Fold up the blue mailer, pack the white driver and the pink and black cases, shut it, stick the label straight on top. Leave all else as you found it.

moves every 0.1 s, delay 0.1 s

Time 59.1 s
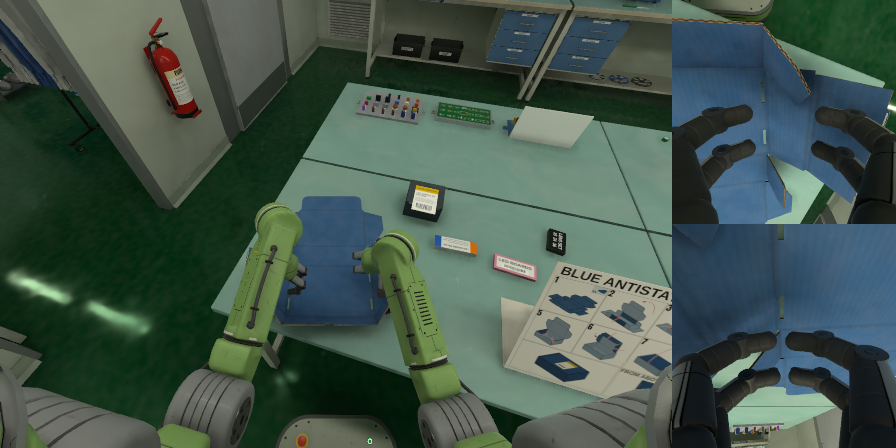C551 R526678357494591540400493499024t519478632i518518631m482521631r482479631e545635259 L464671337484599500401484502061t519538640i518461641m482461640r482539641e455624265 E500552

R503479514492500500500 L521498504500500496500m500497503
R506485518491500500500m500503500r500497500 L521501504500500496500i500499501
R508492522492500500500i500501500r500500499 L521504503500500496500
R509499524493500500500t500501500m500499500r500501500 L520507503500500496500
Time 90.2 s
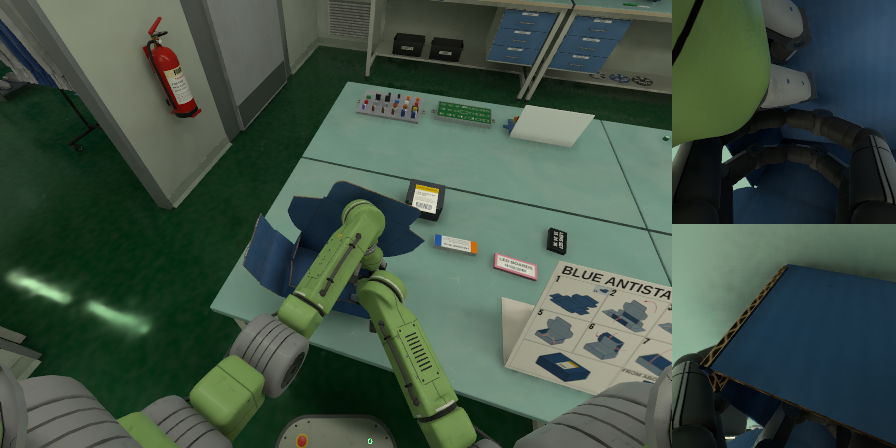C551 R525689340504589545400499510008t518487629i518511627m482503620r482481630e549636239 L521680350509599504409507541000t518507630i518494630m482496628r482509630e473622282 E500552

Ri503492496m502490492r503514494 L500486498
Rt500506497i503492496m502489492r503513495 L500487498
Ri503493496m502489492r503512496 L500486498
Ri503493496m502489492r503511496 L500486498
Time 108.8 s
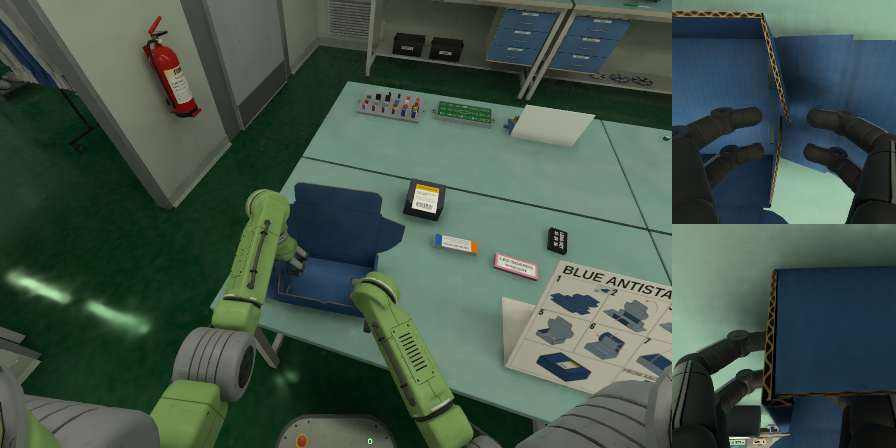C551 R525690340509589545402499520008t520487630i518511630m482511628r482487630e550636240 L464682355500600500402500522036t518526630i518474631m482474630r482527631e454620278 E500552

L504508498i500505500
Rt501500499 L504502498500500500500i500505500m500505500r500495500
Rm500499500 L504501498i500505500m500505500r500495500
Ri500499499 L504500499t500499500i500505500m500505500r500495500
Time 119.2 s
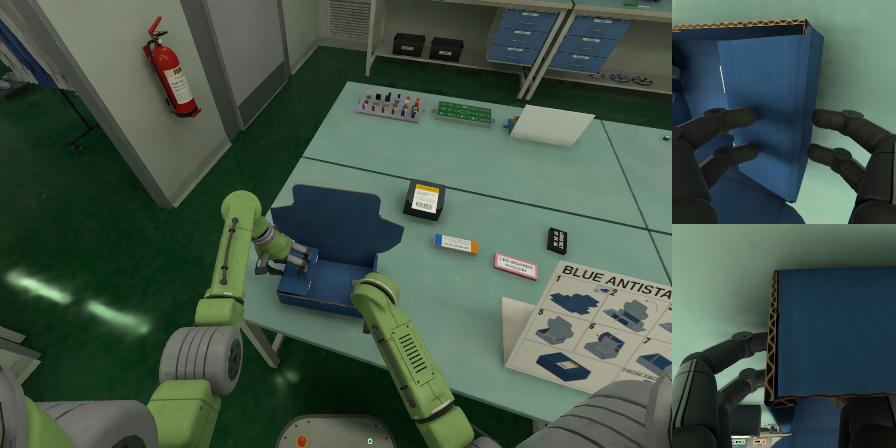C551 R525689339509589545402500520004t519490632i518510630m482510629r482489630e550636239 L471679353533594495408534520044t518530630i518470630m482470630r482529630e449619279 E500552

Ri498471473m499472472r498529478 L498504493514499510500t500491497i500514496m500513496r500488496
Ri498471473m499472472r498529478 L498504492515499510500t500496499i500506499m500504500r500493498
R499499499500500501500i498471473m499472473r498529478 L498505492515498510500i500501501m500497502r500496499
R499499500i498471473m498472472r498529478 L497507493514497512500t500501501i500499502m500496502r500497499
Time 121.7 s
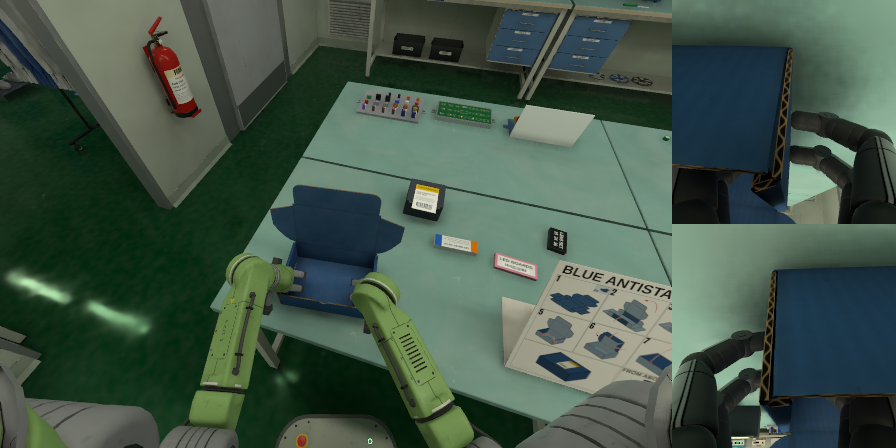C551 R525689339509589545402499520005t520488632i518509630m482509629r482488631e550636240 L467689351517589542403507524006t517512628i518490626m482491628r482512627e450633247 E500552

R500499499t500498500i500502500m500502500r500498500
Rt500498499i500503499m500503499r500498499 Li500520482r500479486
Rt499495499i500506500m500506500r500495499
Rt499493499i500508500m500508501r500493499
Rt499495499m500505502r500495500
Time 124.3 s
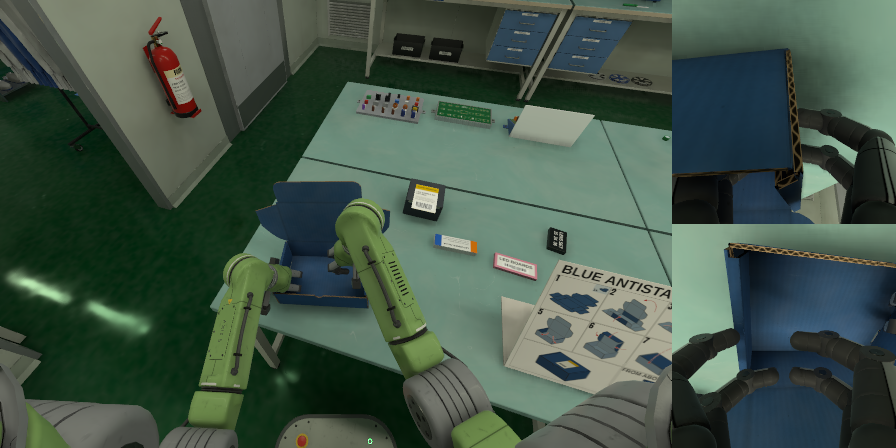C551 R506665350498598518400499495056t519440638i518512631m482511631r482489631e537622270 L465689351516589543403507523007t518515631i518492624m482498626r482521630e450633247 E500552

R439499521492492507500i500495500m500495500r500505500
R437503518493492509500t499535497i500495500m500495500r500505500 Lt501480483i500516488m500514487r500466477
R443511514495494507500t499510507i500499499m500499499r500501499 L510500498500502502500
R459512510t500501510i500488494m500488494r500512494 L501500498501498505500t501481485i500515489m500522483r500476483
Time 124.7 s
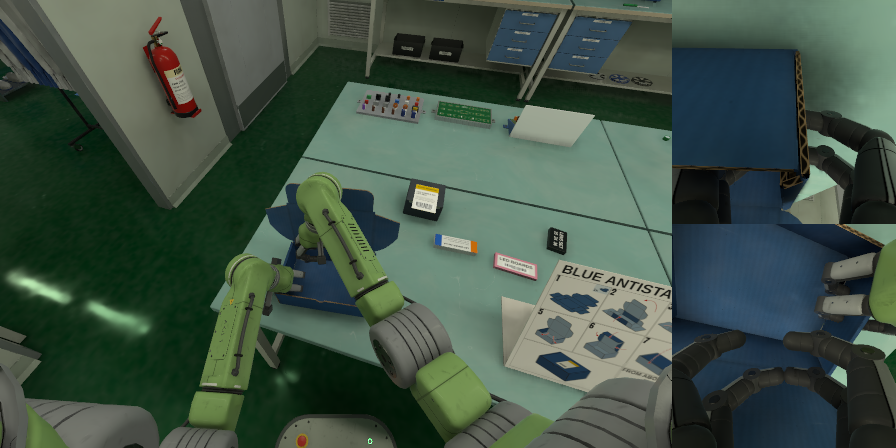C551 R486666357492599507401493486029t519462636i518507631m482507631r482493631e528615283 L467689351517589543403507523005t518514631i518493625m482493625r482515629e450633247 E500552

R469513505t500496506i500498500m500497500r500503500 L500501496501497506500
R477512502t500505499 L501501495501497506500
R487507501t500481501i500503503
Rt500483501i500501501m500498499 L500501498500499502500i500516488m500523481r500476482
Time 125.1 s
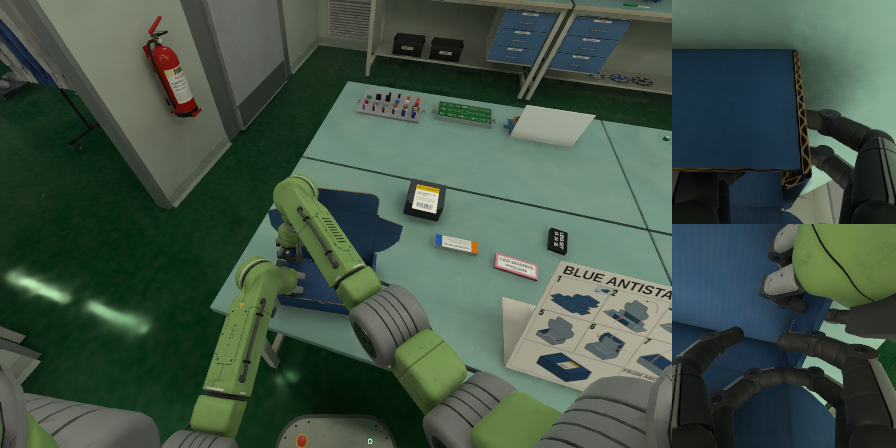C551 R474671360491599506402492485033t519455645i518503630m482506632r482493632e520612290 L467689349508589545402499519005t518513631i518492625m482493625r482515629e450633245 E500552

Rt500486501
Rt500494500 L500500500500500500500
Rt500496500
Rt500497500
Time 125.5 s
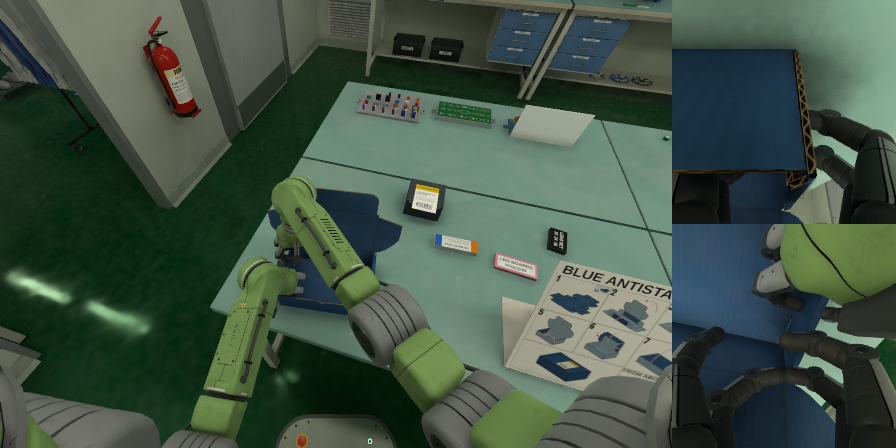C551 R473672360490599507402491485052t519436647i518504631m482506632r482493632e520613290 L467689349507589545402498519005t518513630i518493625m482493625r482515629e450633245 E500552

Rt500497500
hold
Rt500506503i500491494m500489493r500511493
Rt500524505i500480485m500478483r500522483
Rt500540502i500474476m500471472r500529472
Rt500535499i500481482m500471471r500529471 Lt500483486i500516489m500523480r500476483
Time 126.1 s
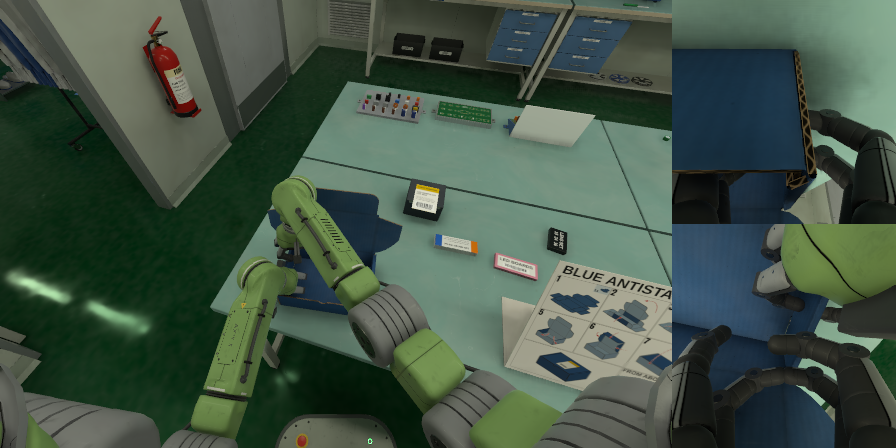C551 R473672360490599507402491485026t519449651i518491621m482505631r482494631e520613290 L467689350507589545402498519005t518513630i518493625m482493625r482515629e450633245 E500552

Ri500492496m500472473r500529473
Rt500506499i500502508m500473473r500528473
Ri500504509r500527473
Ri500502503m500474473
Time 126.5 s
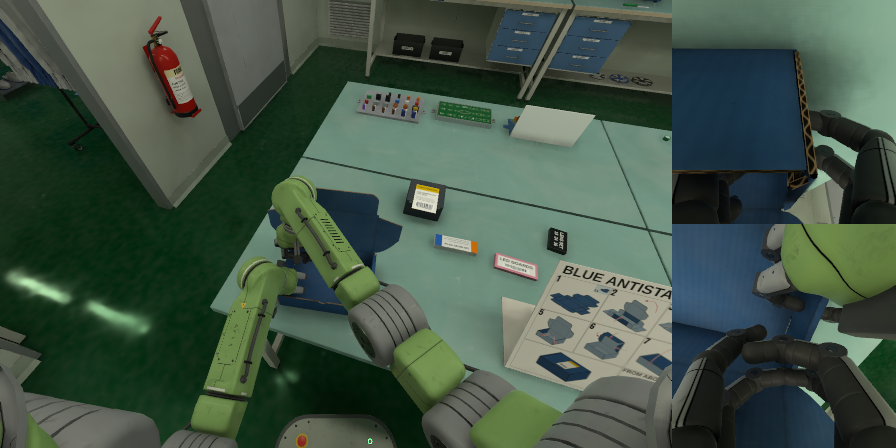C551 R473672360490599507402491485000t519476649i518480616m482505630r482495630e520613290 L467689350507589545402498519005t518514630i518493625m482493625r482515629e450633245 E500552

Ri500499498m500475474r500526474
Ri500498496r500525474 Lt500483487m500523479
Ri500498498m500476474r500524474
Ri500499500m500477475
Ri500501501r500523475
Ri500501501m500478477 Li501515490m500523478r501477484
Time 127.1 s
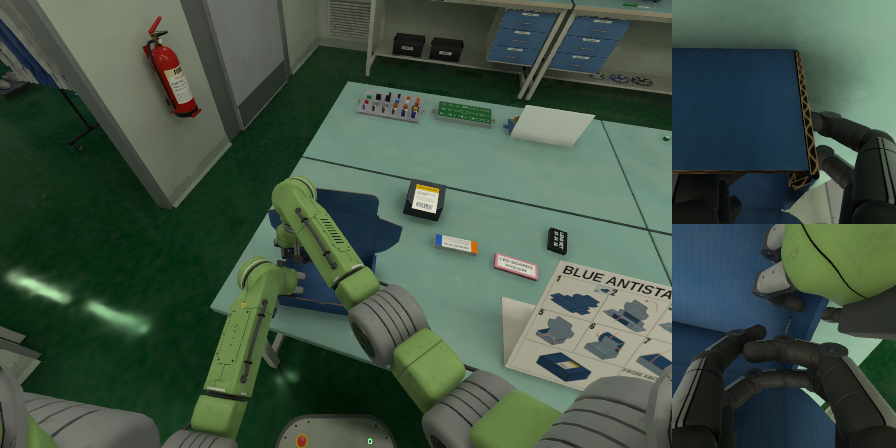C551 R473672360490599507402491485000t519476649i518479615m482505627r482495628e520613290 L467689350507589545402498519005t517514631i518493624m482493625r482515629e450633245 E500552

Rr500522477
Rm500479478
Rr500522478
hold
hold
Rr500521479
hold
Lm500523477
Rm500478480
hold
hold
hold
Lt501482488m500524476r501477485
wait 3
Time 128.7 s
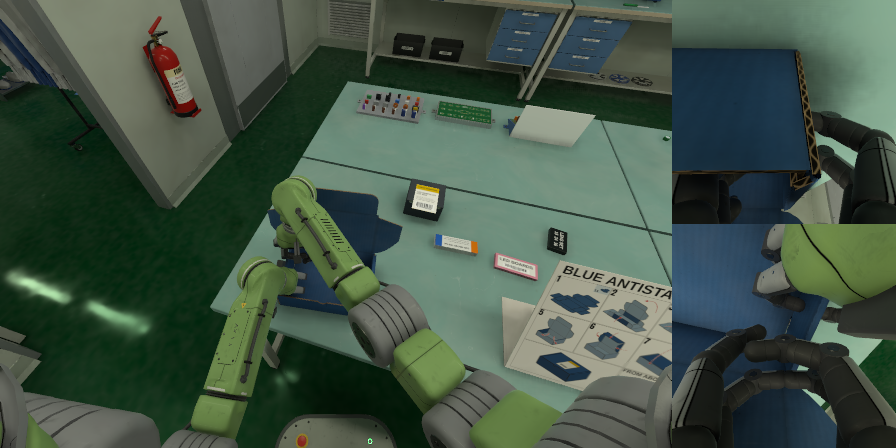C551 R473672360490599507402491485000t519476649i518480615m482505626r482495626e520613290 L467689350507589545402498519005t517514631i518493624m482494625r482515629e450633245 E500552

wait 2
Li500515491m500524475
Rt500459497i500541515m500524504r500476504
Rt500465497
Rt500476496m500523505
Rt500496498m500509502r500491502
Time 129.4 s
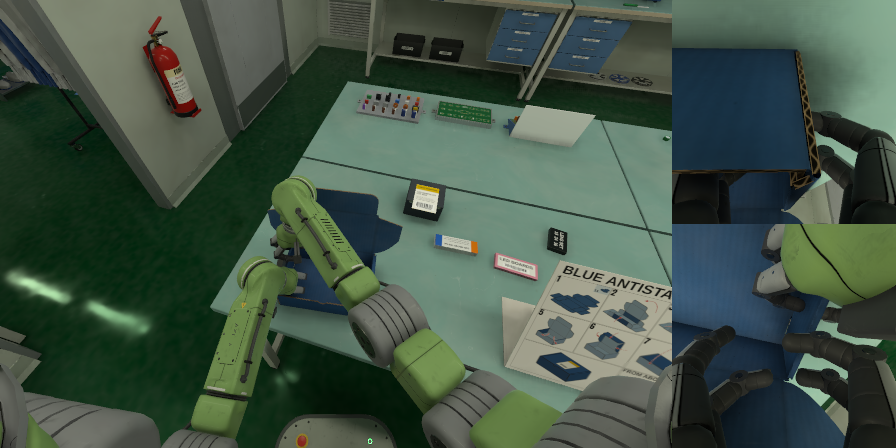C551 R473672360490599507402491485053t519443647i518512629m482523629r482477629e520613290 L467689350507589545402498519005t517514631i518493625m482494625r482515629e450633245 E500552

Ri500505501m500501501r500499501 Lm500524474
hold
Rt500488500r500502500
Rm500498500r500502500
Rt500490500m500497500r500503500
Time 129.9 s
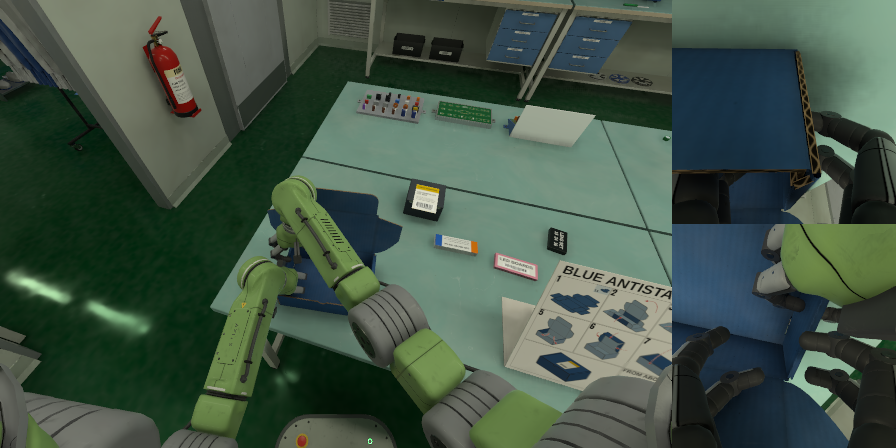C551 R473672360490599507402491485070t519435647i518521631m482526631r482474631e520613290 L467689350507589545402498519005t517514631i518493625m482494625r482515629e450633245 E500552

Rt500496500m500497500r500503500 Lm500524473r501477486
Rt500506503i500494498m500495498r500505498
Rt500523505i500482491m500484492r500516492
Rt500539503i500473482m500475484r500526483
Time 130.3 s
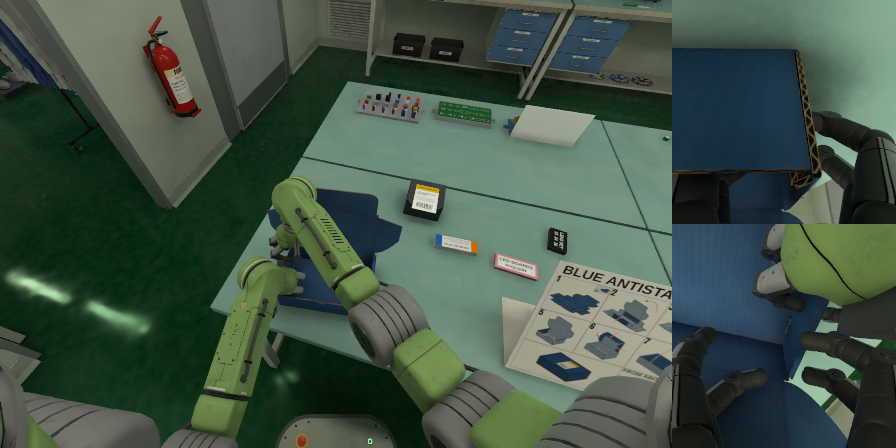C551 R473672360490599507402491485073t519430647i518520630m482523630r482477630e520613290 L467689350507589545402498519005t517514631i518493625m482494625r482515629e450633245 E500552

Rt500540498i500476482m500474483r500526482
Rt500528495i500487493m500483491r500517491
Rt500514495i500499504m500486495r500513495 Lt501483488m500524472
Rt500504497i500503508
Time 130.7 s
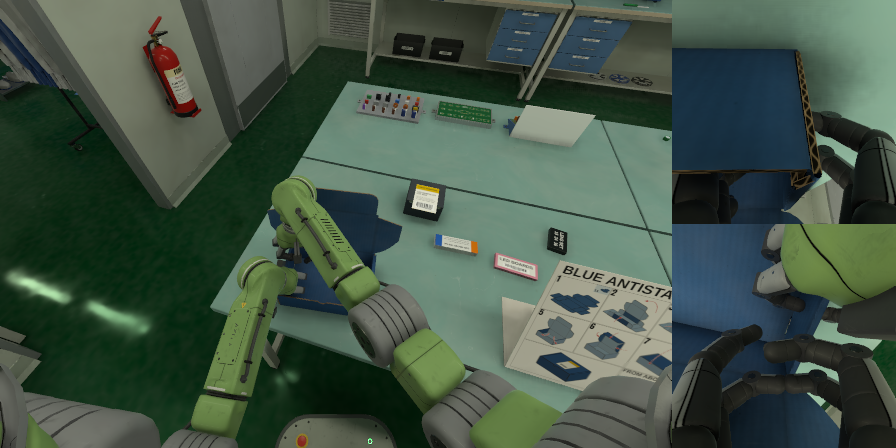C551 R473672360490599507402491485001t519476648i518493613m482507621r482494621e520613290 L467689350507589545402498519005t517514631i518493625m482494625r482515629e450633245 E500552

Rt500484498i500516514m500504508r500496508
Rt500505486i500519512m500508506r500491507
Rt500504486i500522508m500514505r500486505
Rt500505488i500516503m500513502r500487502
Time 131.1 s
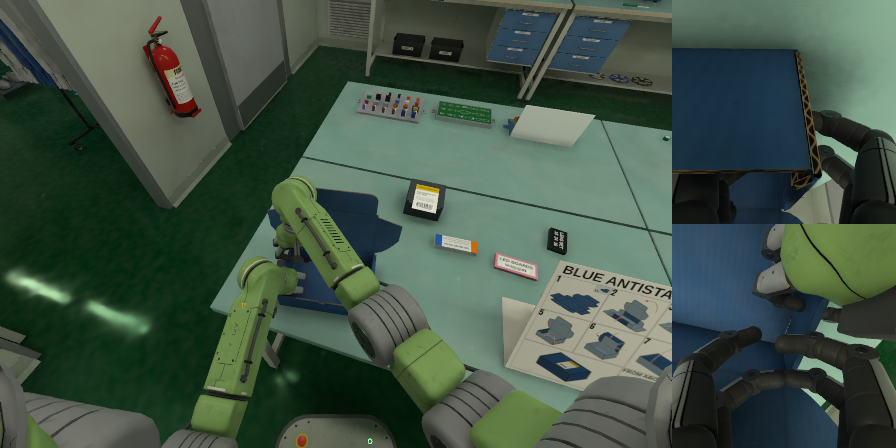C551 R473672360490599507402491485015t519474642i518505627m482509629r482491629e520613290 L467689350507589545402498519005t518514631i518493625m482494625r482515629e450633245 E500552

Li501514492m500524471
hold
Rm500501500r500499500
hold
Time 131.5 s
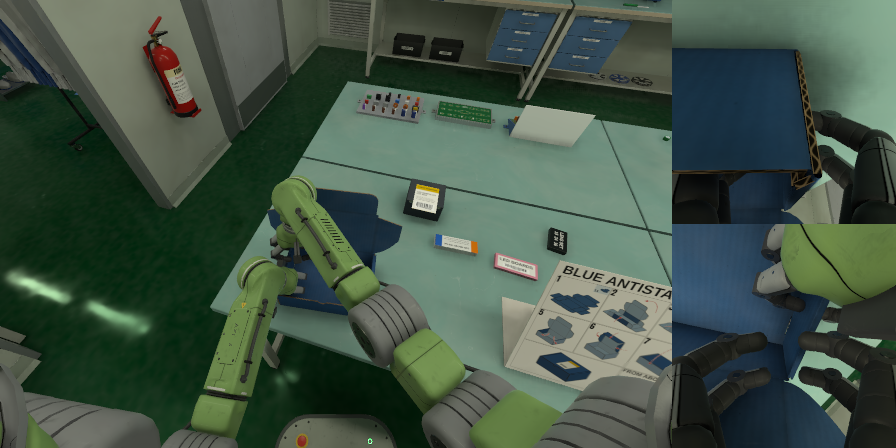C551 R473672360490599507402491485026t519479630i518521630m482521631r482479631e520613290 L467689350507589545402498519005t518514631i518493625m482494625r482515629e450633245 E500552

hold
Rt500506500i500495500m500495500r500505500
hold
Ri500495500m500495500r500505500
Rt500502500i500495500m500495500r500505500
Rt500502500i500495500m500495500r500505500
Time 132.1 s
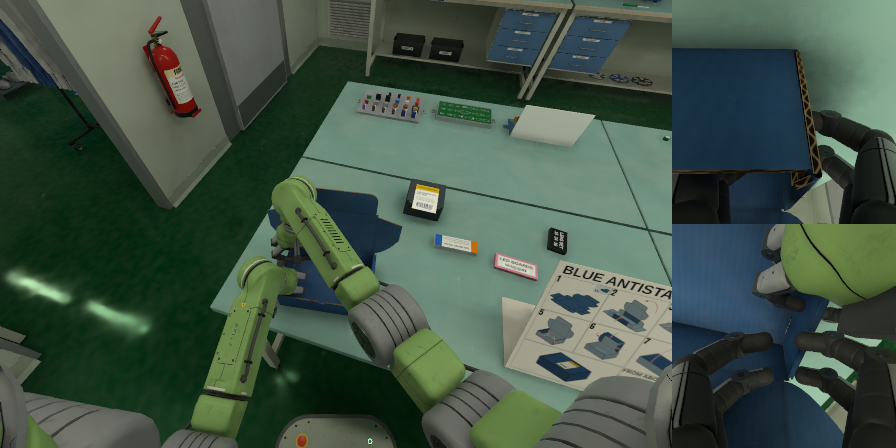C551 R473672360490599507402491485015t519484630i518516630m482516631r482484631e520613290 L467689350507589545402498519005t518514631i518493625m482494625r482515629e450633245 E500552

Rt500502500i500495500m500495500r500505500
Rt500503500i500495500m500494500r500505500
Rt500504500i500495500m500495500r500505500
Rt500504500i500495500m500494500r500505500 Lt501483489r501477487
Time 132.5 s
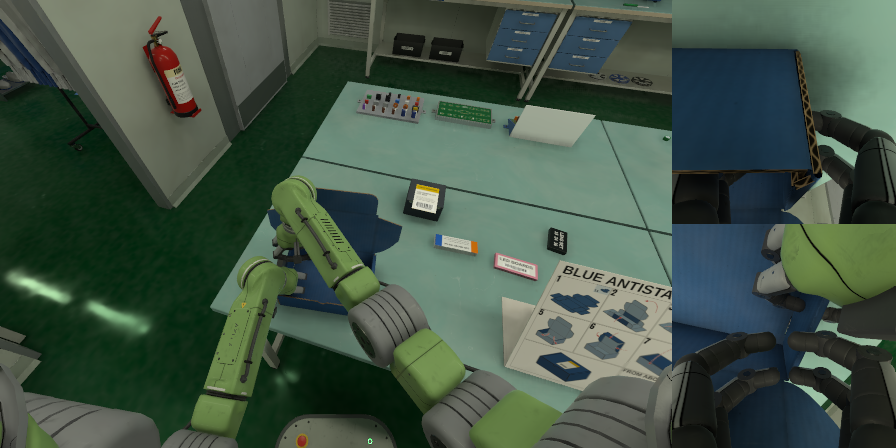C551 R473672360490599507402491485008t519487630i518511631m482511631r482489631e520613290 L467689350507589545402498519005t518514631i518493625m482494625r482515629e450633245 E500552

Rt500504500i500495500m500495500r500505500
Rt500504500r500504500
Rt500504500
Rt500505500
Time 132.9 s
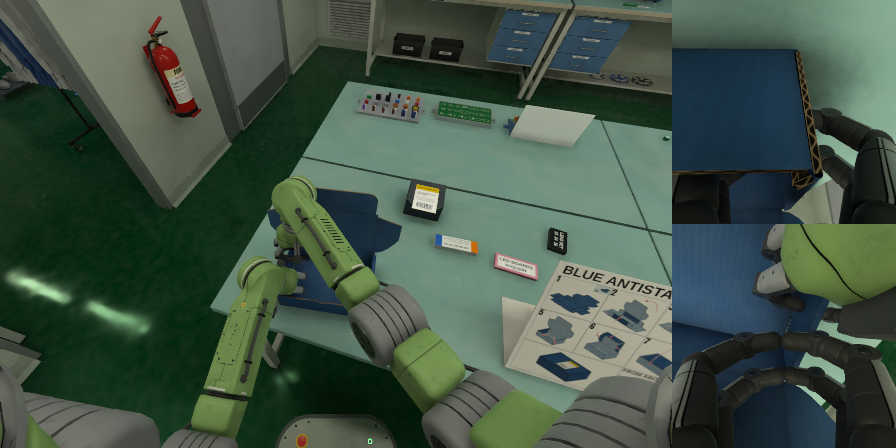C551 R473672360490599507402491485000t519492631i518505631m482506632r482493632e520613290 L467689350507589545402498519005t519514631i518493624m482494625r482515629e450633245 E500552

Rt500502499i500496498m500494497r500505497
Rt500502498i500495497r500506497
Li501514493r501477487
Rm500495497
R500503498500499500500
R498511498500498500500t500502499r500505497
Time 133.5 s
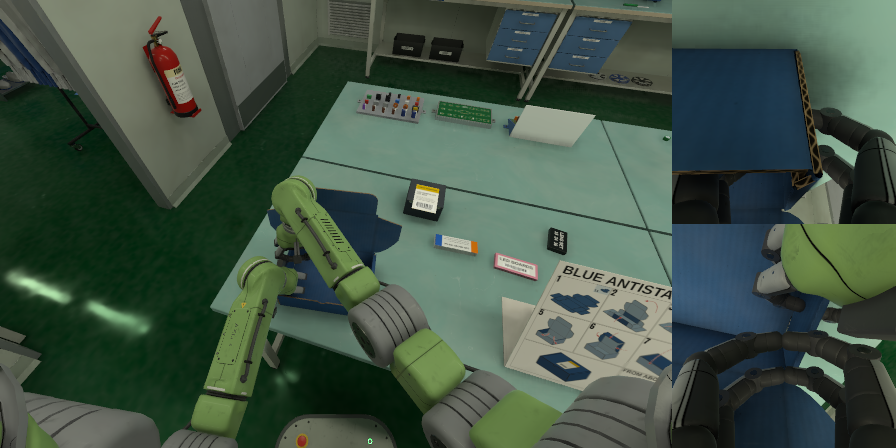C551 R473672360490599507402491485000t519493631i518505631m482506632r482494632e520613290 L467689350507589545402498519005t519514631i518493625m482494625r482515630e450633245 E500552

R497515498500498500500i500496498m500496497 Lt499483488i501513493m501523471r501477486
R498513499t500501499r500504497 Li501513493m501523471r501477486
R500510499 Li501513493m501523471r501477487
R502513498i500497498m500497499 L501500499t500483489i501513493m501523471r501477487
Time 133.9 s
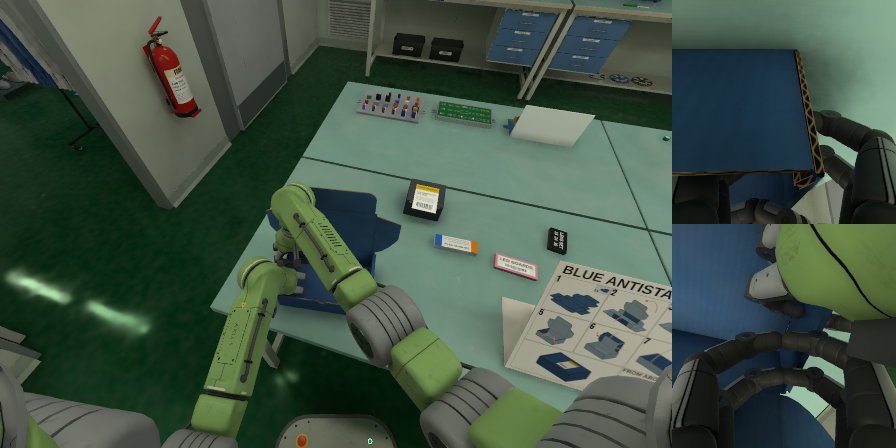C551 R472676360489599507402490482000t519492631i518505631m482505630r482493631e519614290 L466689350507589545402498519005t518514631i518493625m482494625r482515630e450633246 E500552

R503515498 Lt501485491i501511495m501521475r501480489
R503517498m500498500r500504498 Lt501487492i501509497m501519477r502482491
R503519498 Li501507497m501518478r502483491
R503521498 Lt500488493i502506498m501518480r502484492
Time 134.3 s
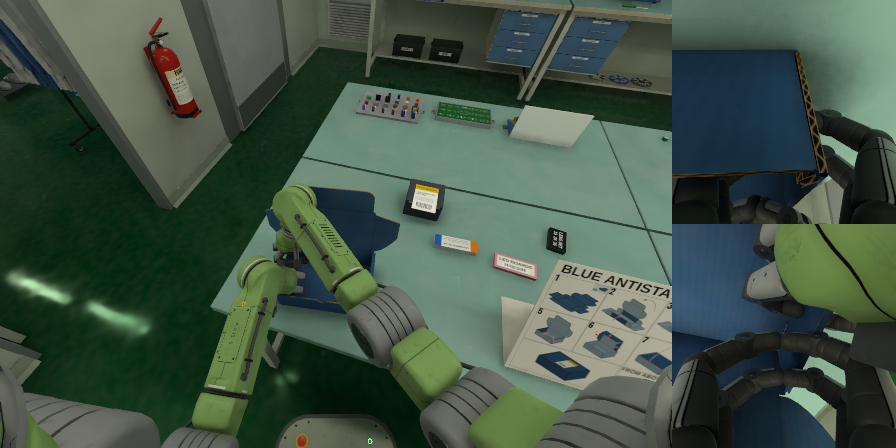C551 R471677361487599508402489482000t519492630i518505629m482505629r482493630e519615291 L466690351507589545402498519005t518514631i518493625m482494624r482516630e450633247 E500552

R504522498t500501499m500499501r500503499 Lt500489493i502505497m501517482r502485492
R504524498i500498500m500499501 Li502505498m501516483r502485493
R505524498m500499501 Lt500490494i502504498m501516484r502486493
Li502504498m501515484r502486493
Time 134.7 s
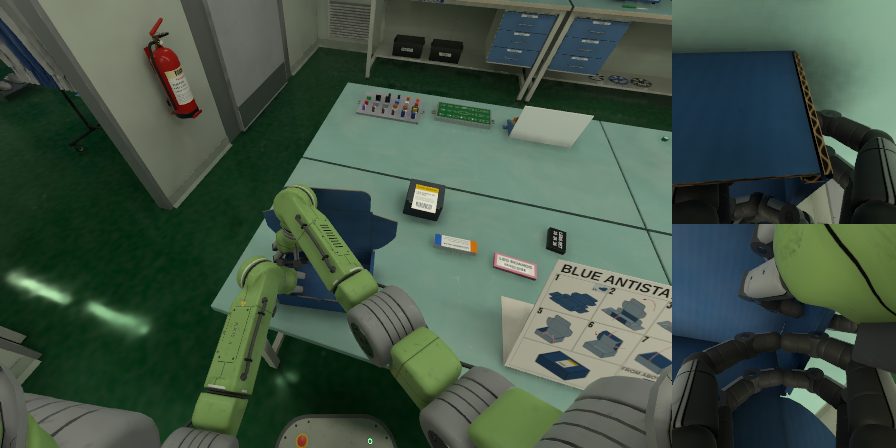C551 R471678362486599508402488482000t519492630i518505628m482505628r482493630e519615292 L466690351507589545402498519005t518514631i518493626m482495624r482516630e450633247 E500552

Li502504498m501515485r502487494
Lt500491495i502504498r502487494
Li502504498m501514486r502487494
L500501502i502504498m501514486r502487494
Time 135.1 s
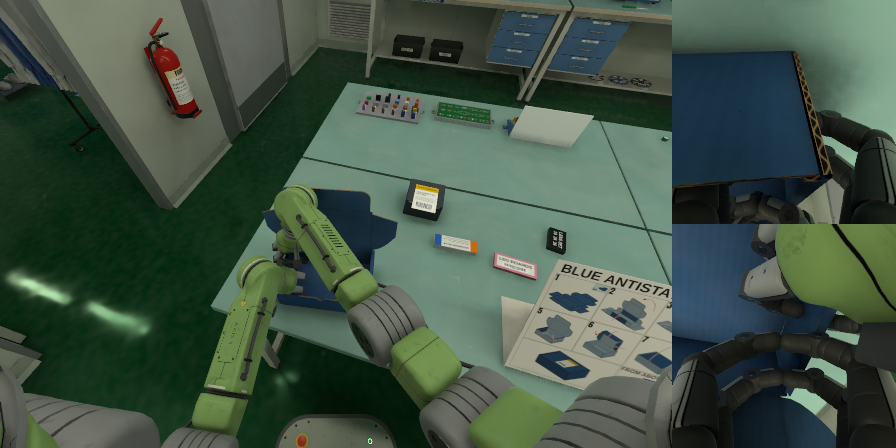C551 R471678362486599507402488482000t519492630i518505628m482505627r482493630e520615292 L466690351507589545402498519005t518514631i518493626m482495624r482516631e450633247 E500552

R505522498499500496500 Li502504497m501514486r502487494
Li502504497m501515486r502487494
Li502504497m501515486r502488494
L500501502i502504497m501515486r502488494
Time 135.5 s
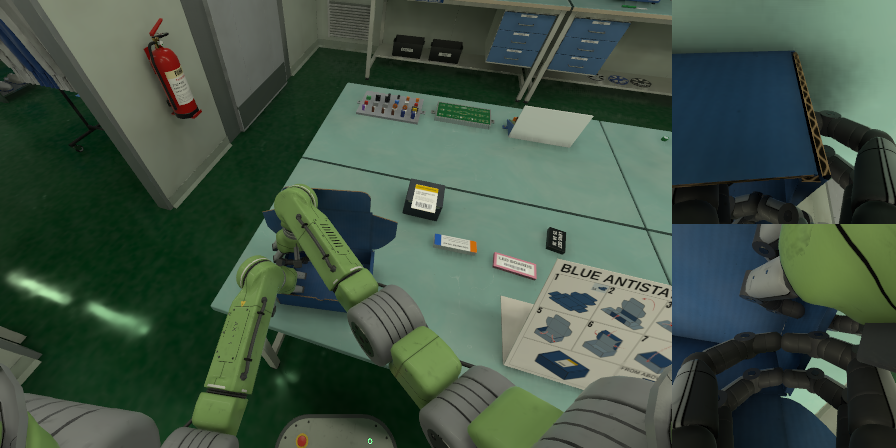C551 R471678362486599507403487481000t519492630i518505628m482505627r482493630e519615292 L466690351507589545402498519005t518514631i518493626m482494624r482516630e450633248 E500552

Li502504497m501515486r502488494
Li502504497m501515486r502488494
Rm500499502 Li502504497m501515486r502488494
Li502504497m501515486r502488494
Li502505497m501515486r502488494
Li502505497m501515486r502488495
Li502505497m501515486r502488495
Lt500493497i501504498m501512489r502490496
Lt500497499i501502499m500505496r501496499
Rt500500499m500500502r500503499 Lt500501500i500499500m500500501r500500501
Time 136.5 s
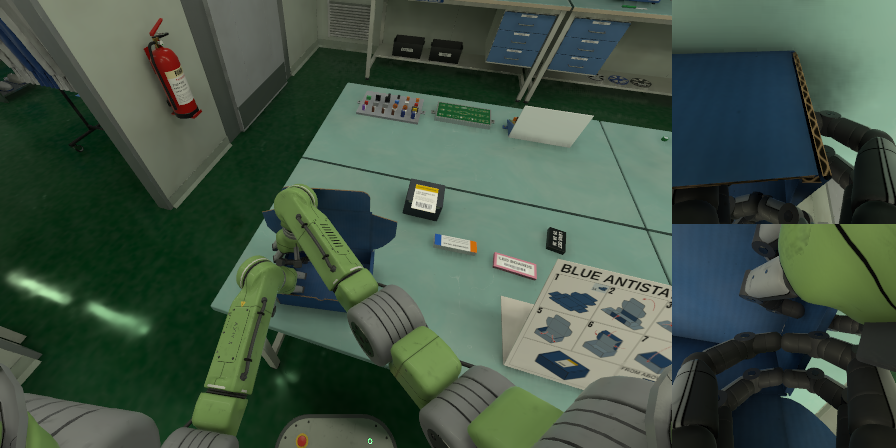C551 R471678362486599507403487481000t519492630i518505628m482505627r482493630e519615292 L466690351507589545402498519006t517514631i518492626m482494624r482516630e450633248 E500552

Lm500499500r500501500
Lt500502500i500498500m500498500r500502500
Rt500501500i500498501 L500502503t500502499i500497500m500497500r500502499
Lt500506499i500494501m500494501r500505499
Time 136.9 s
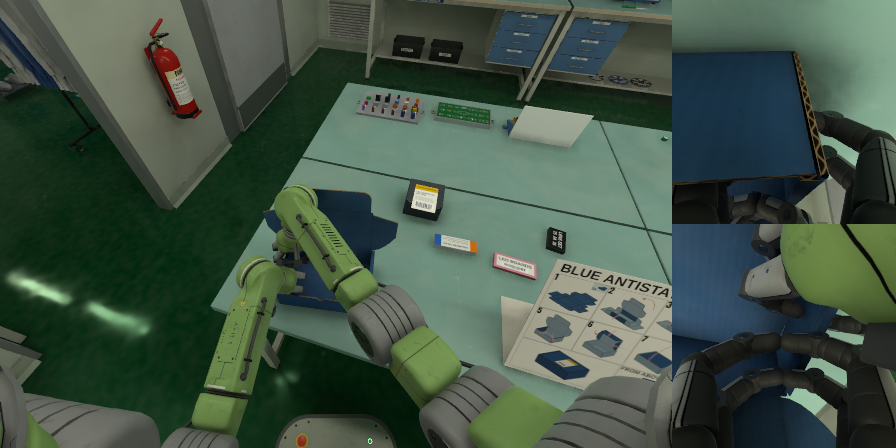C551 R471678362486599507403487481000t519492629i518505628m482505627r482493631e519615293 L466690351507589545402498519010t517517631i518490626m482492624r482518631e450633248 E500552

Lt501505499i500492502m500492503
Rr500502498 Lt501502500i500493503m500491505r500502500
Li500495503r500499501
Li500497502m500495503r500498500
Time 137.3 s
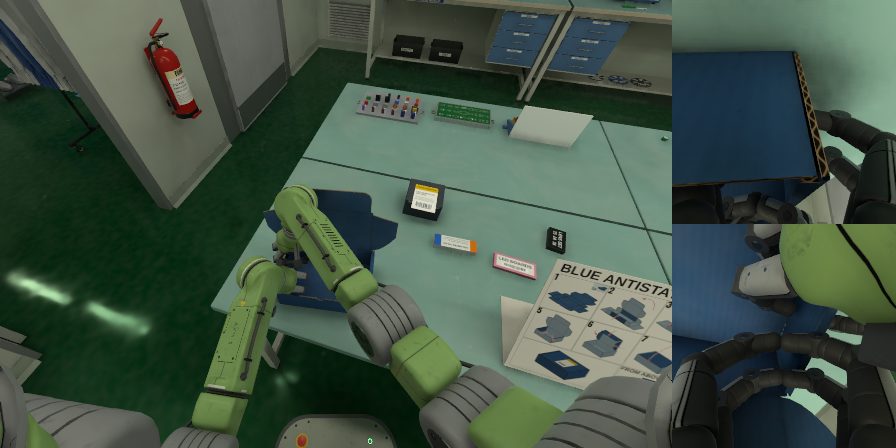C551 R471678362486599507403487481000t519492629i518505628m482505627r482492630e519615293 L466690351507589545402498519022t518521631i518483629m482484628r482522630e450633248 E500552

Rm500500502 Li500498501
Rr500503499 Lm500498501r500499500
hold
Ri500498501
R504522497
hold
L500502503
Rm500500502 L500503504
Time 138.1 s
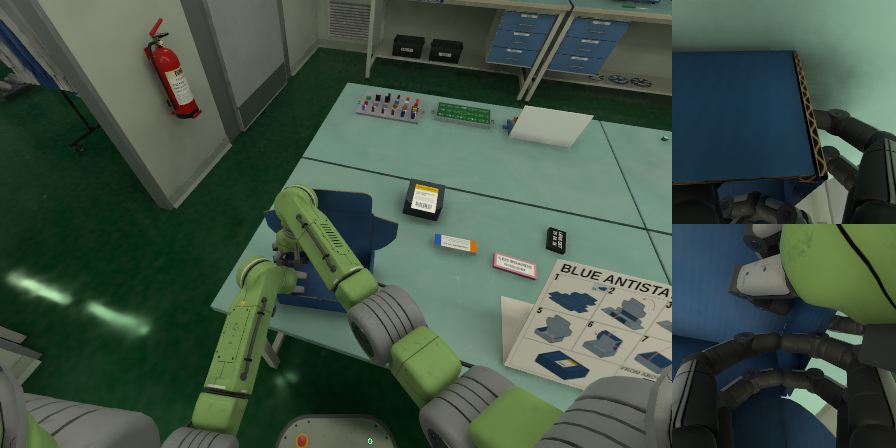C551 R471678362486599507403487481000t519492629i518505628m482505627r482492630e519615292 L466690351507589545402498519024t518520631i518481630m482480630r482520631e450633248 E500552

L499503504
hold
hold
R504520497
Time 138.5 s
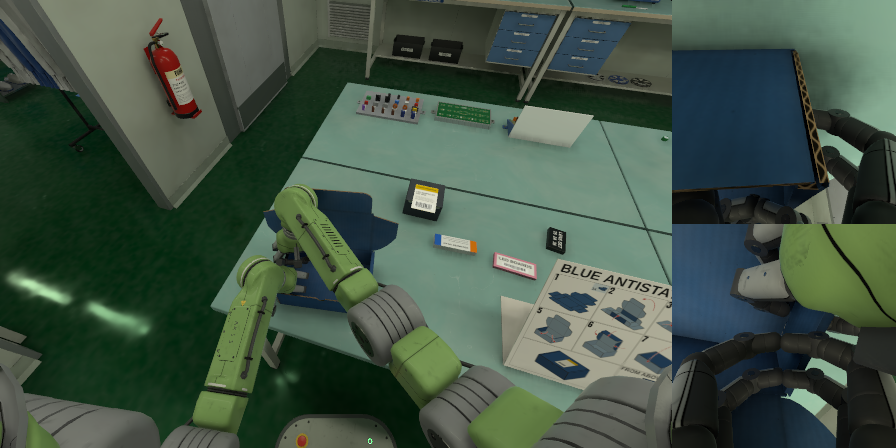C551 R471678362486599507403487482000t519492629i518505628m482505627r482492630e519615292 L466690352507589545402498519024t518520631i518481630m482480630r482520631e450633248 E500552

R504510497
R505498497
R506484496t500496501i500505502m500507503r500496500
R510471493500501498500t500487502i500516502m500518503r500484501 L501498500499500500500t500502500i500497501m500497501r500503500
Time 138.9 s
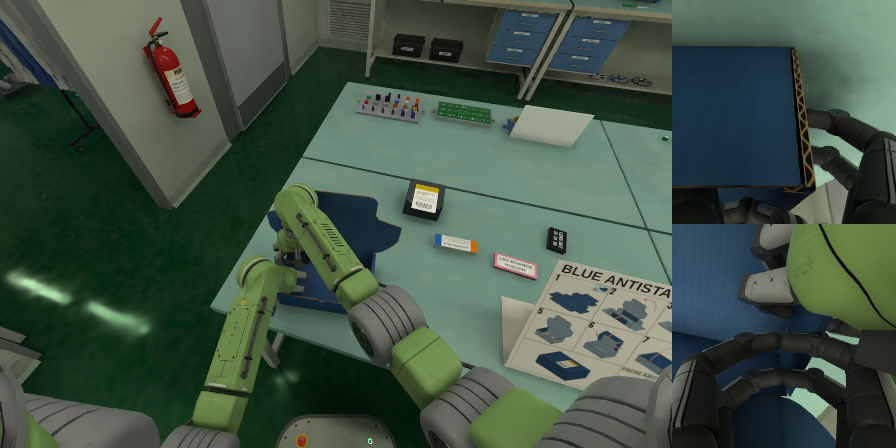C551 R472677360488599506402489482000t519492630i518505629m482505628r482492630e520614291 L466690351507589545402498519024t518520631i518481630m482480630r482520631e450633247 E500552

R523471484500505498500t500481502i500523502m500524502r500477501 L502486497495500501500t500504500i500495501m500496501r500504500
R536481476498509498500t500484501i500519500m500519500r500481500 L503473495490499501500i500496500m500496500
R547488473497511497500r500490499 L503466497486499502500
R553492474496512497500m500503499 L502464502483499502500
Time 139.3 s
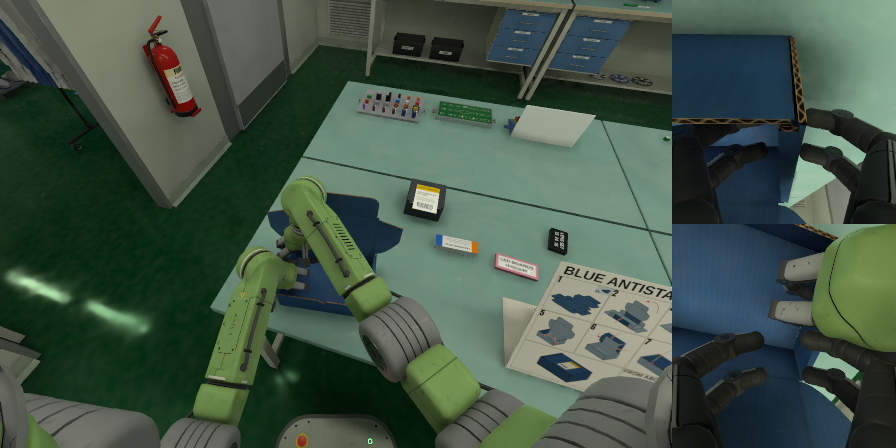C551 R481667354490599506401491489035t519474632i518525631m482527631r482473631e526614284 L467685350506592539402499518031t518523631i518477631m482477631r482523631e451631249 E500552

R559500474495512496500i500496499r500499500 L499462508480498502500
R563508472495509495500t500501499i500483499m500499500r500501500 L495462513478496500500
R553505478498507496500i500486498 L497470510476496499500m500501500
R543500486498506497500i500495500 L497479503480498500500
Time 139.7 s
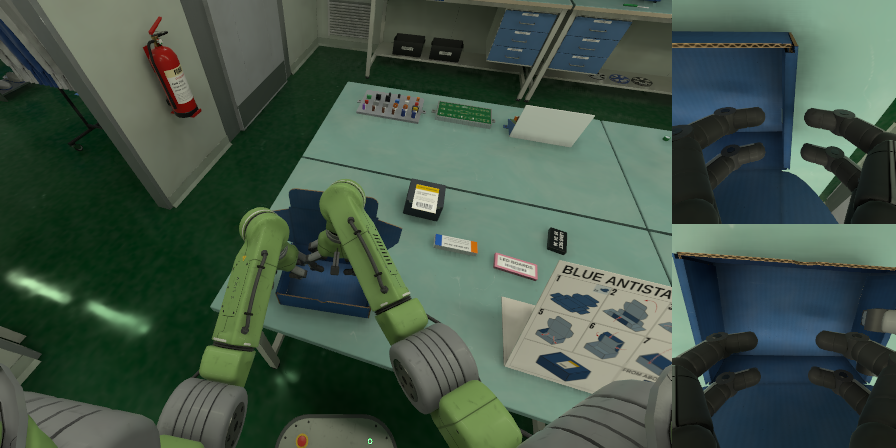C551 R503665345494600503401494511045t519471631i518532631m482530630r482470630e536616273 L466671350501598519402497519032t518524631i518476630m482475631r482524631e453623264 E500552

R525500492498504498500i500499500m500499500r500501500 L498487500488499500500
R509499496i500501501
R501499498m500499500r500501500 L500500498498500500500
R500499498500499499500 L500500499
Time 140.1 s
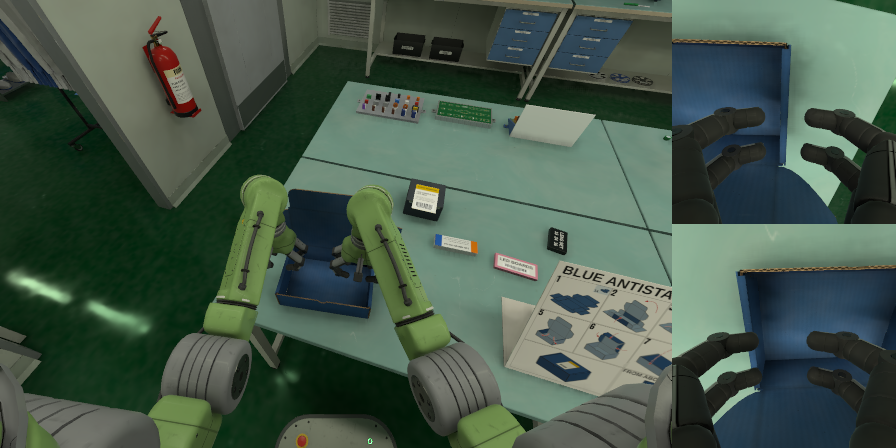C551 R514665341496600501402496518039t519472631i518527630m482529630r482471630e540616268 L465666350500600501402500517032t518524631i518476630m482476631r482524631e454615274 E500552

hold
hold
hold
L500499498
R500500499 L500498496
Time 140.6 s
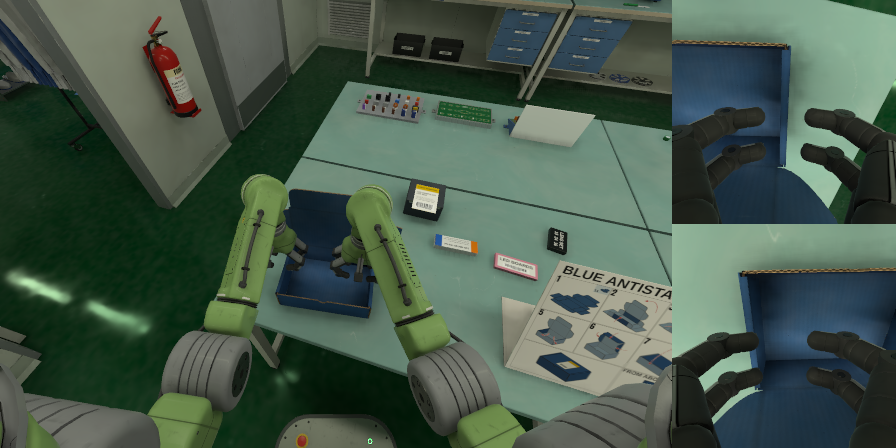C551 R515665341497600501401497517040t519472631i518527631m482528630r482472630e540616268 L466666351500600500402500517032t518524631i518476630m482476631r482524631e454615275 E500552

L501498496
hold
hold
hold
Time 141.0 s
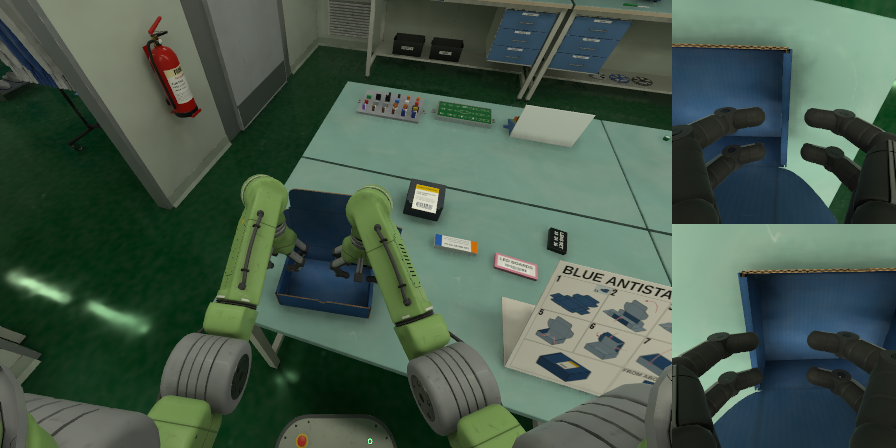C551 R515665341497600501401497517040t519472631i518527631m482528630r482472630e540616269 L466665350500600500402500517032t518524631i518476630m482476631r482524631e454615274 E500552

Lt500503503i500497503m500497503r500503503
Lt500514511i500484512m500485512r500516512
Lt500528516i500466517m500466517r500534517
Lt500538512i500457512m500458512r500543512
Lt500534504i500471504m500471504r500529504
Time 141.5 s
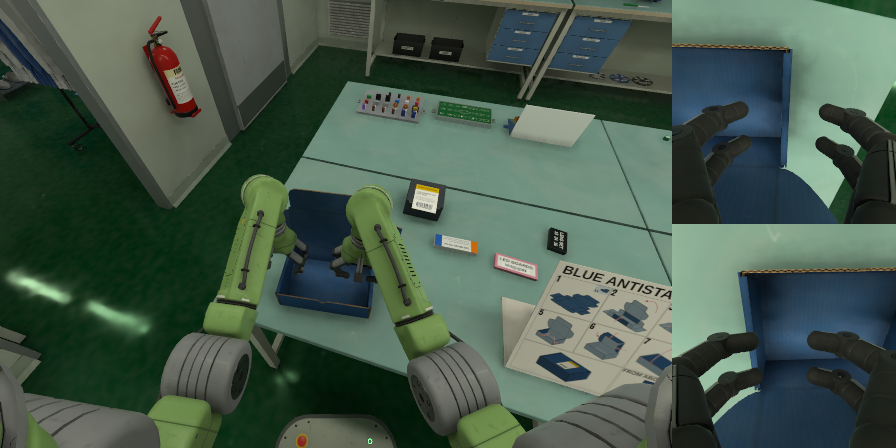C551 R515665341497600501401497517040t519472631i518527631m482528630r482472630e540616268 L466665350500600500402500517079t518546646i518451646m482451646r482549647e454614274 E500552

L500500499t500521499i500483499m500483499r500517499
hold
hold
hold
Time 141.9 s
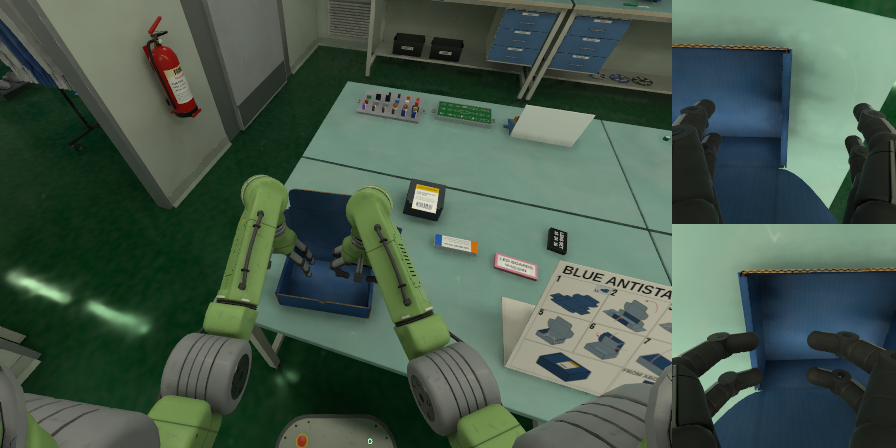C551 R515665341497600501401497517040t519472631i518527631m482528630r482472630e540616268 L466665350500600500402500517126t518574647i518426647m482426647r482574647e454615274 E500552

Rt500497503i500504503m500503503r500497503
Rt500487511i500515512m500514512r500486512
Rt500470516i500532516m500531516r500469516
Rt500461512i500539512m500538512r500462512
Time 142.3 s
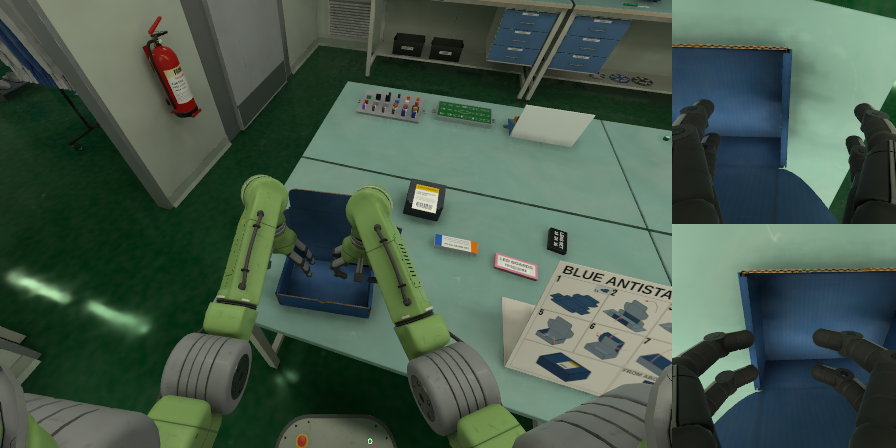C551 R515665341497600501401497517059t519463639i518538639m482538639r482462639e540616268 L466665350500600500402500517126t518574646i518426647m482426647r482574647e454615274 E500552

Rt500472504i500526504m500526505r500474505
Rt499484499i500515499m500515500r500485500
hold
hold
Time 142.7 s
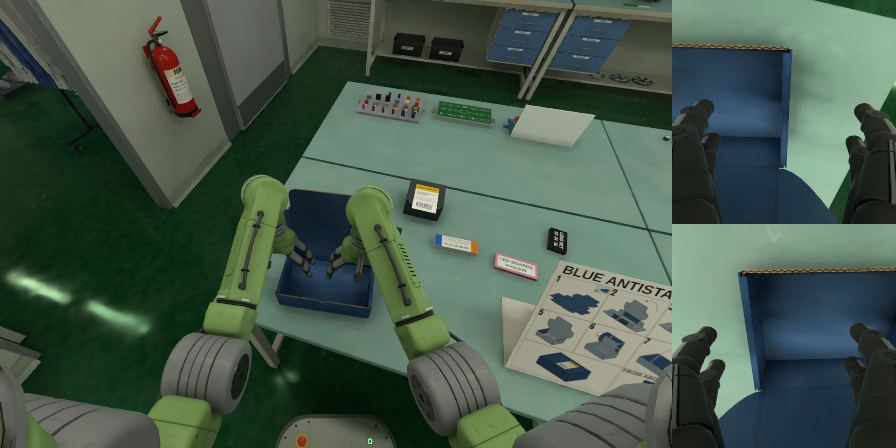C551 R515665341497600501401497517126t518427647i518572647m482572647r482428647e540616268 L466665350500600500402500517126t518574646i518426647m482426647r482574647e454615274 E500552

R513497497t500502500i500499500m500499500r500500499
R529495495t500510500i500493500m500493500r500507500
R546496493t500513500i500488500m500488500r500511500e514505488
R558499491t500511500i500489500m500489500r500511500e516506486
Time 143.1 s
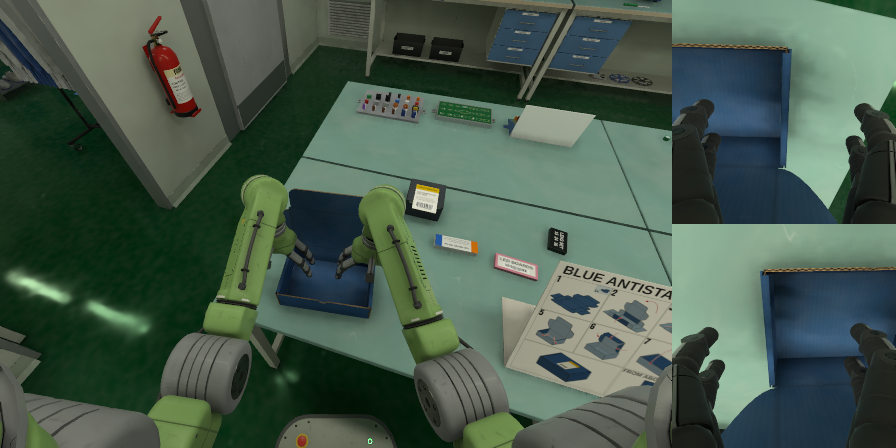C551 R523664340497600501401497517120t518433647i518569647m482569647r482431647e542616266 L466665350500600500402500517126t518574646i518426647m482426647r482574647e454615274 E500552

R564500490500501500500t500507500i500489500m500490500r500511500e515506487 Le500500501
R564499492500503499500t500505500i500489500m500490500r500511500e513504492 Le500498501
R560500502500512499500t500504500i500489500m500489500r500511500
R555500514500522499500t500505500i500489500m500490500r500511500
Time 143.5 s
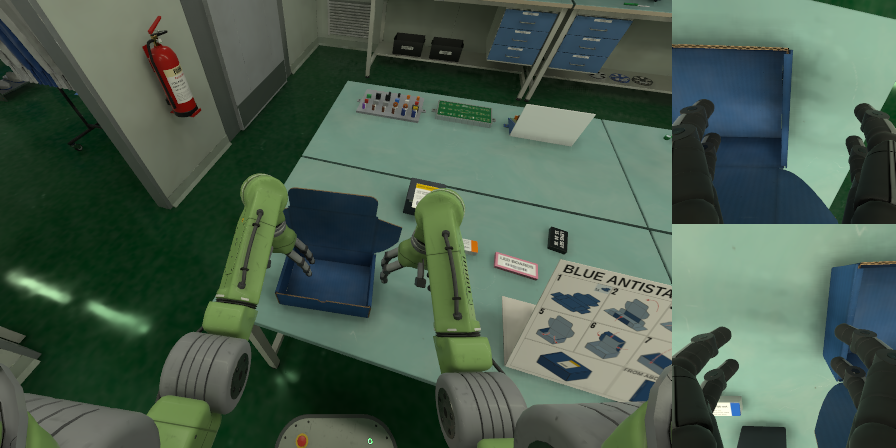C551 R552663338496600501403496524092t518444647i518552647m482553647r482447647e549617262 L466665350500600500402500517126t518574646i518426647m482426647r482574647e454614275 E500552

R545500524499530499500t500507500i500496500m500491500r500509500
R535499530499534499500t500508500i500496500m500496500r500504500
R529499532500535499500t500508500i500496500m500496500r500503500
R527499532501535498500t500501500i500492500m500493500r500507500
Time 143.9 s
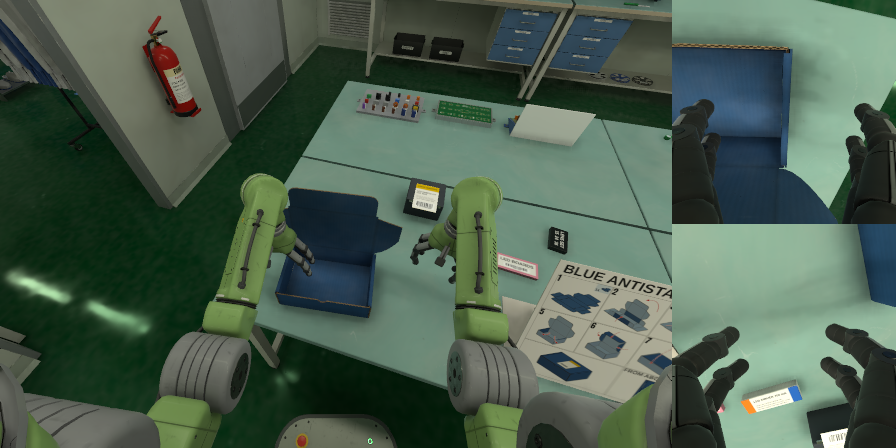C551 R568663348497600501424497565077t518453647i518546647m482545647r482455647e555614273 L466665350500600500402500517126t518574646i518426647m482426647r482574647e454614274 E500552

R527498532501536498500t500513499i500474496m500474496r500527496
R527498532501536499500t500501500i500500499m500500499r500500499
R527498532501536499500t500501500i500507500m500507500
R527499532501536499500r500486501
